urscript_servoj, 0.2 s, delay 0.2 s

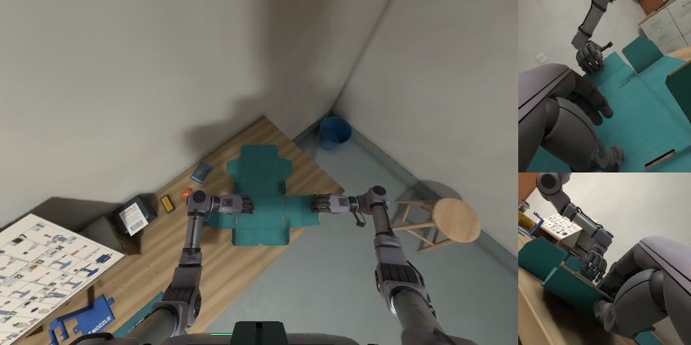R joints 8 26 60 108 -101 -110, 352 -240 50, 0 75 -66, -1 66 75, 0, tips 16 43 120, 21 55 125, 5 56 124, -12 56 122, -30 55 110. L joints -3 -1 92 64 -89 -90, 349 60 29, 0 -47 -88, -1 88 -47, 35, tips 15 -22 124, 23 -72 125, 5 -72 125, -13 -72 122, -33 -73 109. Torso joints 684. Base. Head 0 69. Camera 216 0 851, 36 0 -93, 0 -100 0
servoj([0.1482, 0.4477, 1.0484, 1.8842, -1.7694, -1.9232]) # right
rq_move(255) # right
set_thumb([0.016, 0.043, 0.120]) # right
set_index([0.021, 0.055, 0.125]) # right
set_middle([0.005, 0.056, 0.124]) # right
set_ring([-0.012, 0.056, 0.122]) # right
set_little([-0.030, 0.055, 0.110]) # right
servoj([-0.0476, -0.0160, 1.6139, 1.1148, -1.5612, -1.5681]) # left
rq_move(162) # left
set_thumb([0.015, -0.022, 0.124]) # left
set_index([0.023, -0.072, 0.125]) # left
set_middle([0.005, -0.072, 0.125]) # left
set_ring([-0.013, -0.072, 0.122]) # left
set_little([-0.033, -0.073, 0.109]) # left
set_torso([0.684])
set_base([0.000, 0.000, 0.0000])
set_head([0.0010, 1.2015])

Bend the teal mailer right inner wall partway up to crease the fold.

servoj([0.0710, 0.4559, 1.2527, 1.8116, -1.6742, -1.8159]) # right
set_thumb([0.020, 0.068, 0.107]) # right
set_index([0.020, 0.038, 0.117]) # right
set_middle([0.005, 0.048, 0.121]) # right
set_ring([-0.012, 0.053, 0.120]) # right
set_little([-0.030, 0.053, 0.109]) # right
servoj([-0.0454, -0.0095, 1.5950, 1.1226, -1.5545, -1.5854]) # left
rq_move(110) # left
set_thumb([0.010, -0.002, 0.124]) # left
set_index([0.022, -0.072, 0.125]) # left
set_middle([0.005, -0.071, 0.125]) # left
set_ring([-0.013, -0.071, 0.122]) # left
set_little([-0.034, -0.072, 0.109]) # left
set_base([0.000, 0.000, -0.0002])
set_head([-0.0001, 1.2014])
